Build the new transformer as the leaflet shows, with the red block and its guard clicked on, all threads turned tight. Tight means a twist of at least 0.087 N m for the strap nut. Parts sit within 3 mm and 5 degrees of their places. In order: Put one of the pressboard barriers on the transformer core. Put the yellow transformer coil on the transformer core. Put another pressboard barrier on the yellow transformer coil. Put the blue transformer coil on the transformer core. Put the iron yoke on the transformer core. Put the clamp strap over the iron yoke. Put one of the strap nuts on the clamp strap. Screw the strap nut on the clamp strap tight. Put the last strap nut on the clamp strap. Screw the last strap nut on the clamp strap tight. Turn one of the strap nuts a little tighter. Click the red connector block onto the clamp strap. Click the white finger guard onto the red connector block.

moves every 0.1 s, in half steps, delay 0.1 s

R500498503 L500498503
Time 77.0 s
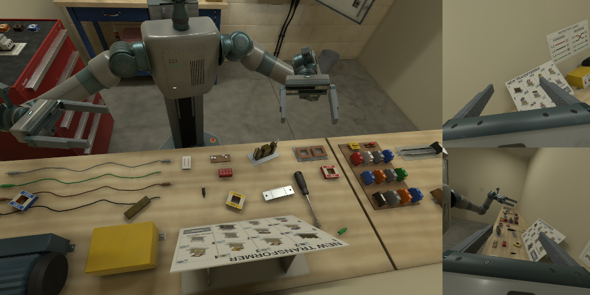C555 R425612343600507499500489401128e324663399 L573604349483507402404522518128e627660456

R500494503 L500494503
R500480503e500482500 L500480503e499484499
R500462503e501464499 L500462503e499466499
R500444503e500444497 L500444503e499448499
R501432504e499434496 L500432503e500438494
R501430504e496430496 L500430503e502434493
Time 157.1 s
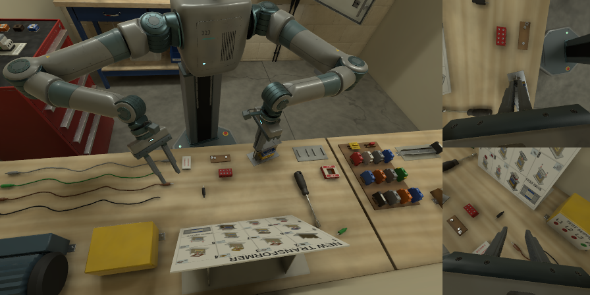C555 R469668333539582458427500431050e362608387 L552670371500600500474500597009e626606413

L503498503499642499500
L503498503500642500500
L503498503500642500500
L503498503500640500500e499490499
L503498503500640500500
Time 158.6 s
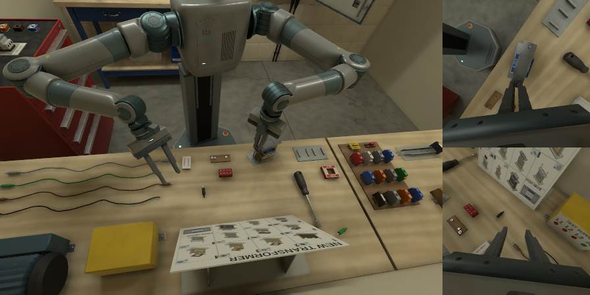C555 R469668333539582458427500431050e362608387 L552670371499600500579500439009e626604413

hold
L503498503499500499505
hold
hold
hold
L499498501500476500500
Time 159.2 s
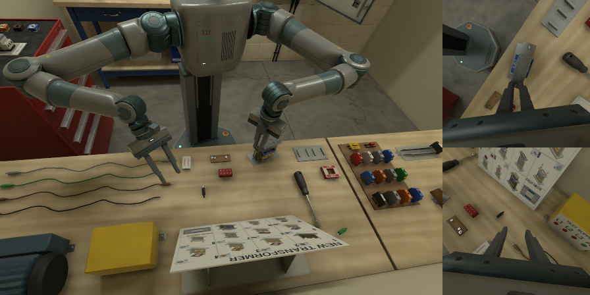C555 R469668333539582458427500431050e362608387 L552670371500600500579500439014e626603413

L499498501500432500500
L500498503500392500500
L500498503500366500500e499500499
L503498503500358500500
L503498503500356500500
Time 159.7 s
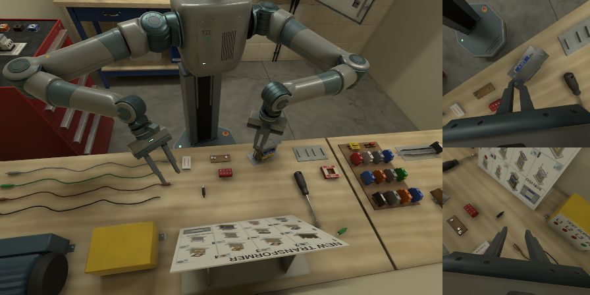C555 R469668333539582458427500431050e362608387 L552670371500600500598500482014e626604413

L501498501499356501500
L500498503499354501500
L500500503499354501500
L501500504500354500500
L501500504500354500500
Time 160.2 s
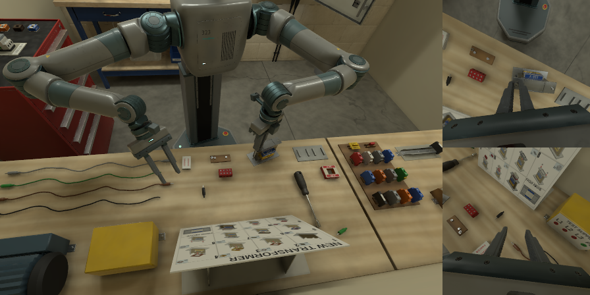C555 R469668333539582458427500431050e362608387 L552670371500600500567500574014e626605413

L500498503500354500500e499502499
L501498501499356501500
L501498501499356501500
L501498501499356501500
L500498503500354500500
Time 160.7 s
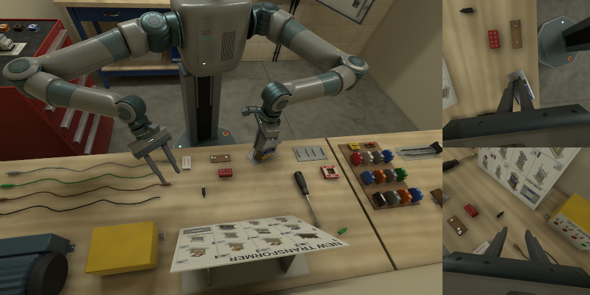C555 R469668333539582458427500431050e362608387 L552670371500600500472500596014e626605413

L500498503500354500500
L500498503500354500500
L503498503500354500500e500502500
L503498503500356500500
L503498503500372500500
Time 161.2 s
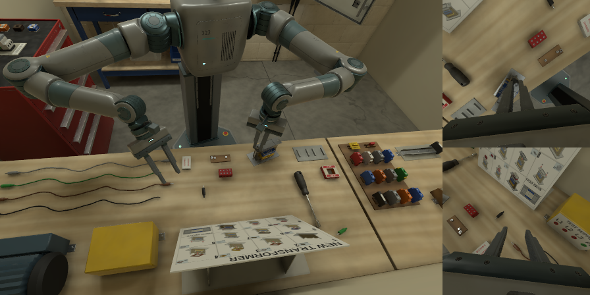C555 R469668333539582458427500431050e362608387 L552670371500600500404500527014e626607413

L501498504500402500500
L500498503500438500500
hold
hold
hold
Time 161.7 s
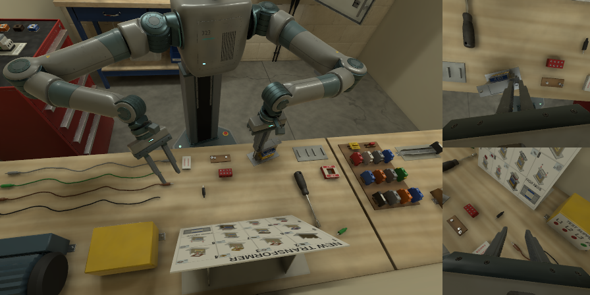C555 R469668333539582458427500431050e362609387 L552670371500600500407500463014e626608413

L501500504499500501493
hold
L503498503
hold
L503498503501524499500
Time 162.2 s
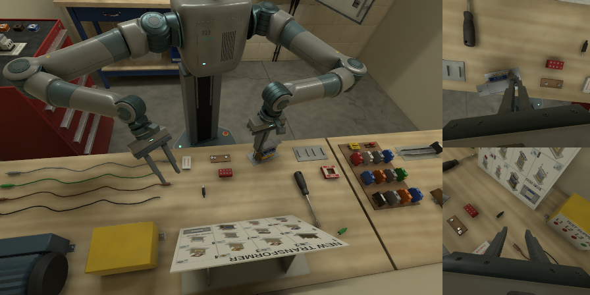C555 R469668333539582458427500431050e362609387 L552670371499600500407499462009e626608413

L503498503499568499500
L503498503499612499500
L503498503500636500500
L503498503500646500500
L503498503500648500500
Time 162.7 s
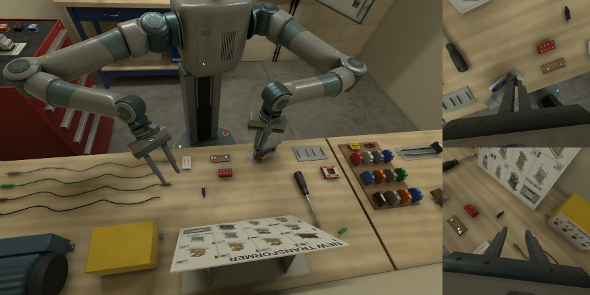C555 R469668333539582458427500431050e362609387 L552670371500600500402500520009e626607413

L503498503500650500500
L503500503499650499500
L503498503499650499500
L503498503499650499500e497486497
L503498503500650500500
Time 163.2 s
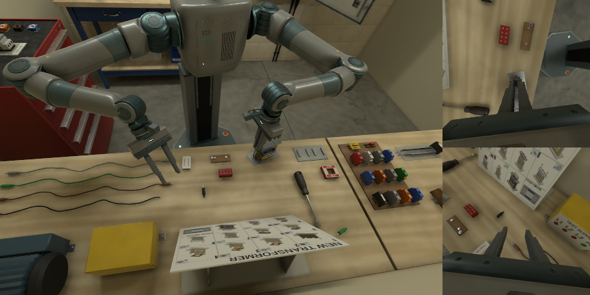C555 R469668333539582458427500431050e362609387 L552670371500600500468500595009e626606413

L503498503500650500500
L503498503500650500500
L503498503499650499500
L503498503499650499500
L503498503499650499500
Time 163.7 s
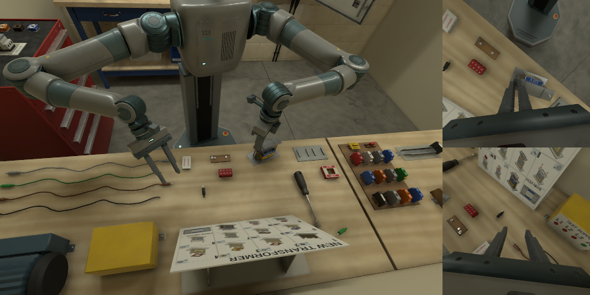C555 R469668333539582458427500431050e362608387 L552670371499600500566501575009e626605413

L503498503500650497500
L503498503501650499500
L503498503500650500500
L503500503500648500500e499492499
L503498503499624499500
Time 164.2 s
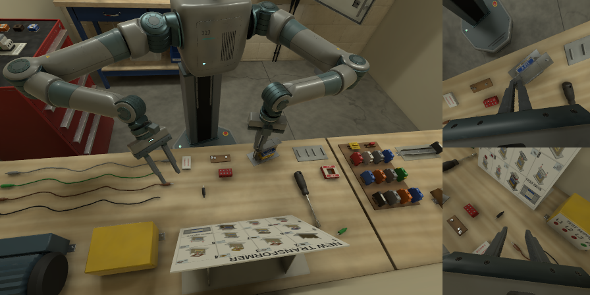C555 R469668333539582458427500431050e362608387 L552670371500600500598501480009e626604413

L503498503499580499500
hold
hold
hold
hold
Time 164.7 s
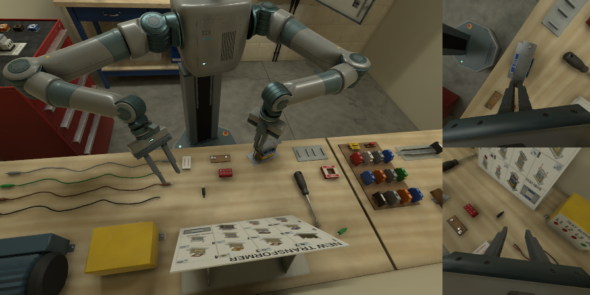C555 R469668333539582458427500431050e362608387 L552670371500600500579500439009e626603413

L503498503500500500505
hold
hold
hold
L499498501500492500500
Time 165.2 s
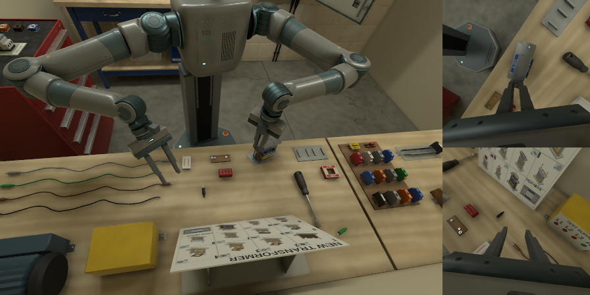C555 R469668333539582458427500431050e362608387 L552670371500600500579500439014e626603413

L499498501500454500500
L500498503500410500500
L501500504500376500500
L501500504500362500500
L501498501500356500500
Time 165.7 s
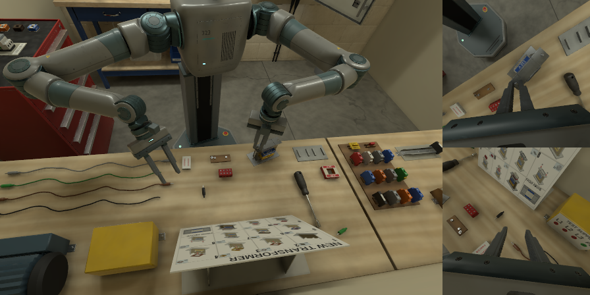C555 R469668333539582458427500431050e362608387 L552670371500600500598500482014e626603413

L501498501500354500500
L501498501500354500500
L500500503500356500500e500504500
L501498504500356500500
L500498503500356500500
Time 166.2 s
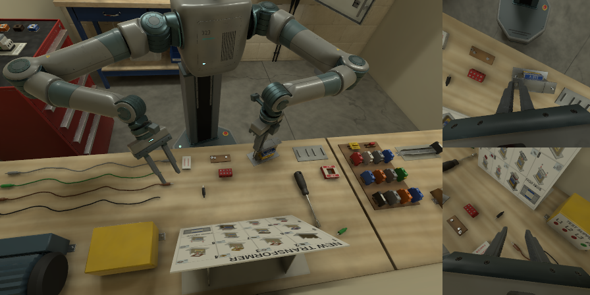C555 R469668333539582458427500431050e362608387 L552670371500600500567500574014e626605413

L501498504500354500500
L501498501500354500500
L501498501500354500500
L501498501500354500500
L500498503500354500500e499500499
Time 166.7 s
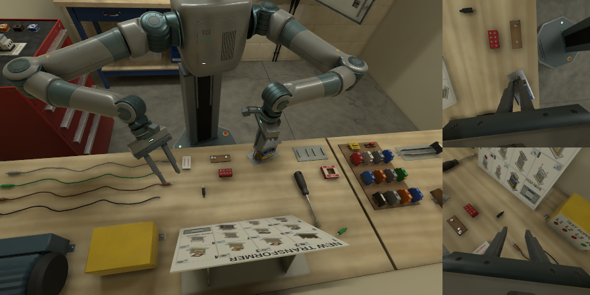C555 R469668333539582458427500431050e362608387 L552670371500600500472500596014e626606413

L500498503499354499500
L501498504499356499500
L501498501499356499500
L503498503499356501500
L503500503499360501500
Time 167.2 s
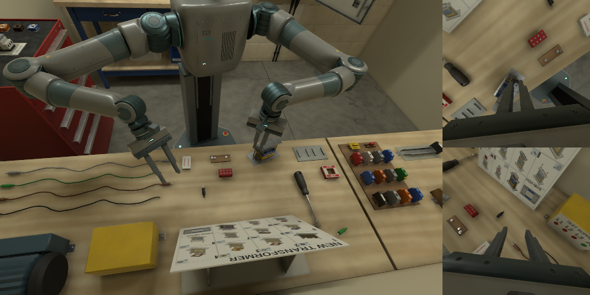C555 R469668333539582458427500431050e362609387 L552670371500600500404500527014e626606413

L501500504500386500500
L500498503500420500500
L500498503500454500500
hold
hold
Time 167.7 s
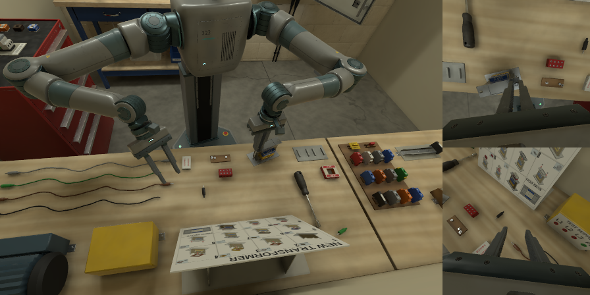C555 R469668333539582458427500431050e362608387 L552670371500600500407500463014e626608413

L501498501500500500493
hold
hold
hold
L503498503500508500500
L503498503500546500500
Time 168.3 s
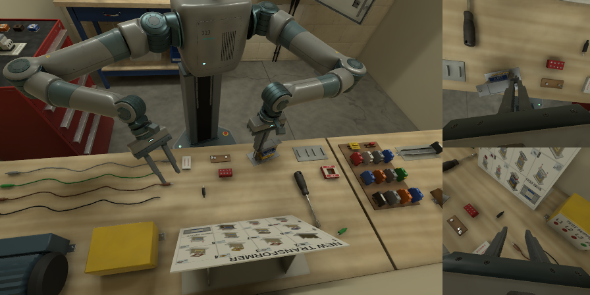C555 R469668333539582458427500431050e362609387 L552670371500600500407500462009e626608413

L503498503500590500500
L503498503500626500500
L503498503500642500500
L503498503500648500500
L503498503500650500500
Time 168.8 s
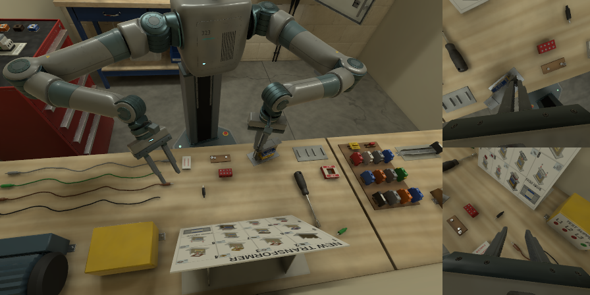C555 R469668333539582458427500431050e362609387 L552670371500600500402500520009e626607413

L503498503500650500500e497486497
L503498503500650500500
L503498503500650500500
L503498503499650501500
L503498503499650501500
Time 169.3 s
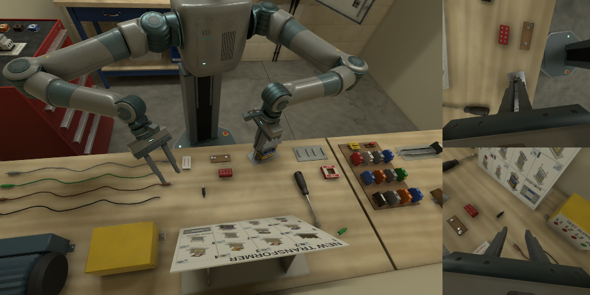C555 R469668333539582458427500431050e362608387 L552671371500600500468500595009e626605413

L503498503500650500500
L503498503499650499500
L501498501499648499500
L501498501499648499500
L501498501500650500500
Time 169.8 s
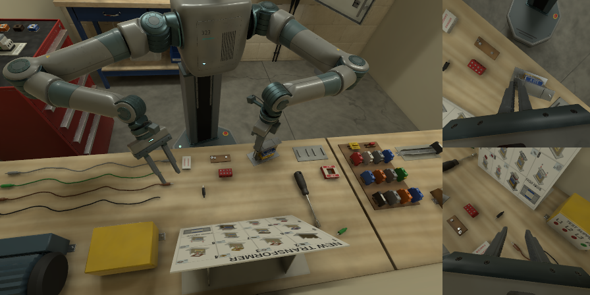C555 R469668333539582458427500431050e362608387 L552671371500600500566500575009e626605413

L501498501500650500500
L503498503500650500500e499492499
L503498503499650499500
L501498501499642499500
L501498501499604499500
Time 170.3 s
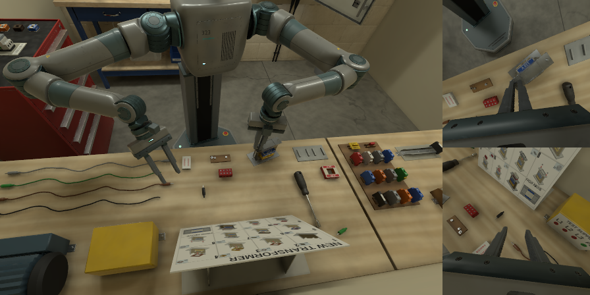C555 R469668333539582458427500431050e362608387 L552671371500600500598500480009e626604413

hold
hold
hold
hold
hold
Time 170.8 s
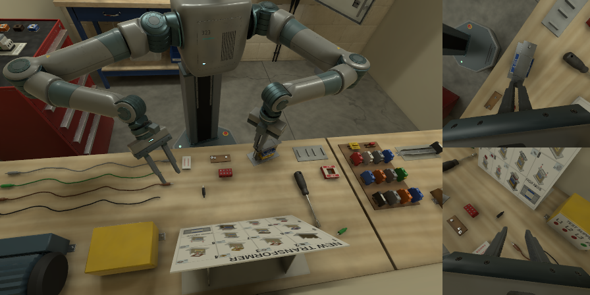C555 R469668333539582458427500431050e362608387 L552671371500600500579500439009e626603413

L501498501500500500505
hold
hold
hold
L501498504500476500500
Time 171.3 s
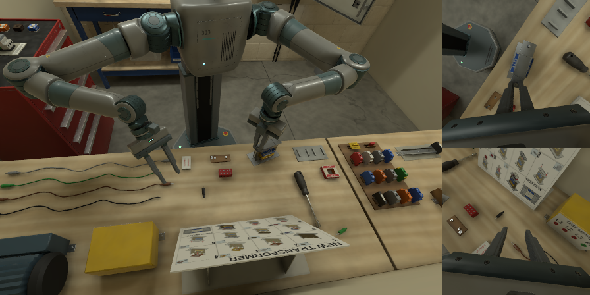C555 R469668333539582458427500431050e362608387 L552671371500600500579500439014e626603413

L501498504499432501500
L501498504499392501500
L500500503500368500500
L500500503500358500500e499498499
L500500503500356500500
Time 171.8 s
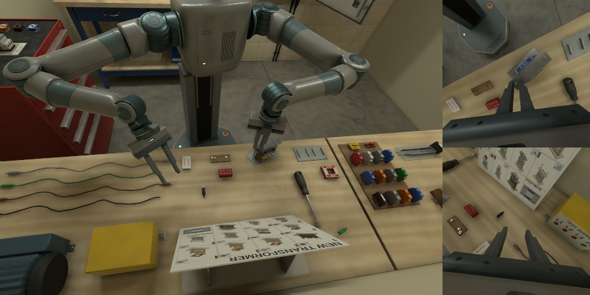C555 R469668333539582458427500431050e362608387 L552671371500600500600500492014e626604413

L503498503500354500500
L503498503500354500500
L501498501500354500500
L501498501500356500500
L500498503500356500500
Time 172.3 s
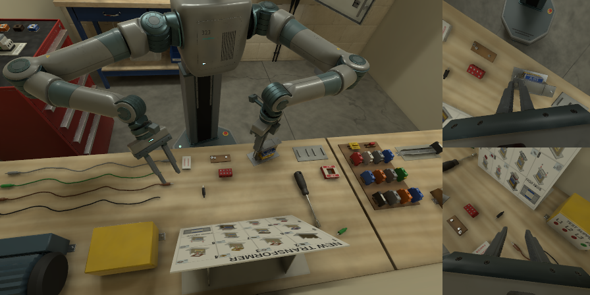C555 R469668333539582458427500431050e362608387 L552671371500600500559500581014e626604413

L501498504500356500500
L501498504500354500500
L500498503499354501500
L501498501499354501500
L501498501500354500500
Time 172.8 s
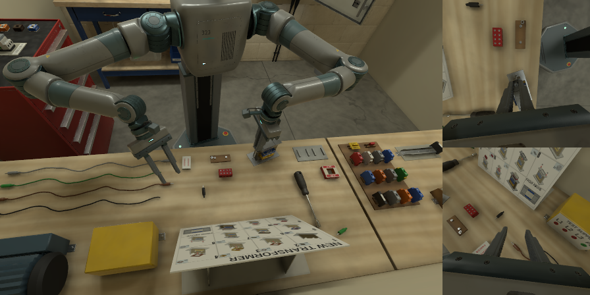C555 R469668333539582458427500431050e362608387 L552671371500600500463500593014e626606413

L501498501500354500500e500504500
L500500503500356500500
L500500503500356500500
L501500504500356500500
L501498504500372500500
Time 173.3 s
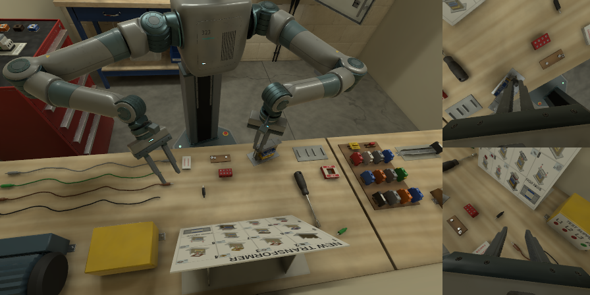C555 R469668333539582458427500431050e362608387 L552671371500600500402500517014e626607413

L501498504500402500500
L500498503500438500500
L501498501500468500500
hold
hold
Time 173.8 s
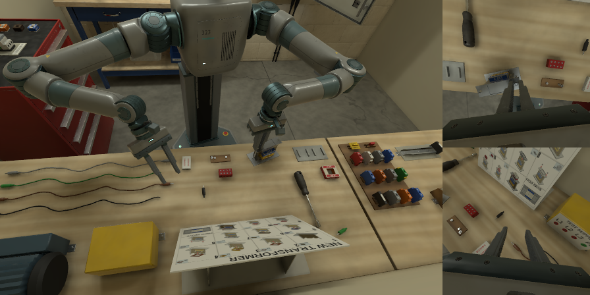C555 R469668333539582458427500431050e362608387 L552671371500600500407500462014e626609413

L500498503500500500493
hold
hold
hold
L501498504499526499500
L501498504500570500500
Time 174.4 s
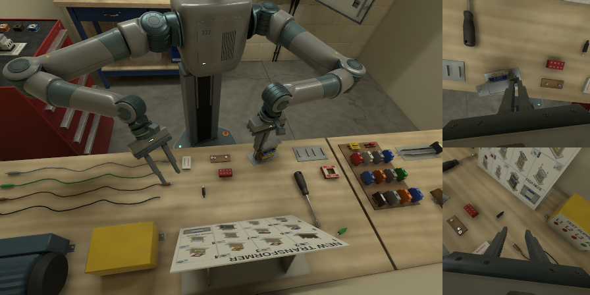C555 R469668333539582458427500431050e362608387 L552671371500600500407500462009e626609413

L501498504500612500500
L501498504500636500500e503488500
L501498504500646500500
L501498504500648500500
L503498503500650500500
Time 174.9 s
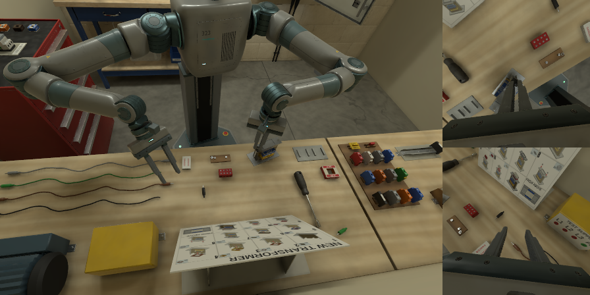C555 R469668333539582458427500431050e362609387 L552671371500600500408500540009e626607413

L503498503500650500500
L503498503500650500500
L503498503500648500500
L503498503500648500500
L503498503500650500500e499490499
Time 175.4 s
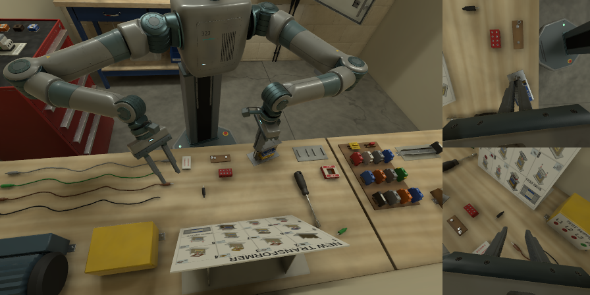C555 R469668333539582458427500431050e362609387 L552671371500600500488500599009e626606413

L503498503500650500500
L503498503500650500500
L503498503499650499500
L501498501499650499500
L501498501499650499500
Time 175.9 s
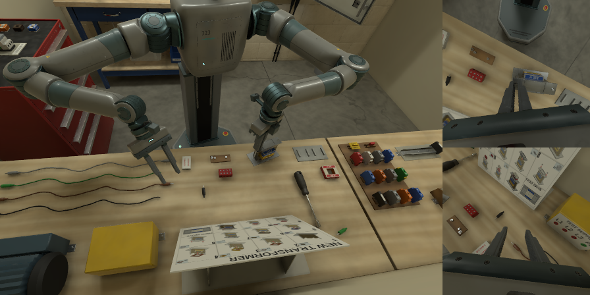C555 R469668333539582458427500431050e362609387 L552671371500600500580500560009e626605413

L501498501500650500500
L501498501500648500500
L501498501500648500500
L501498501499624499500e497488497
L501498501499580499500
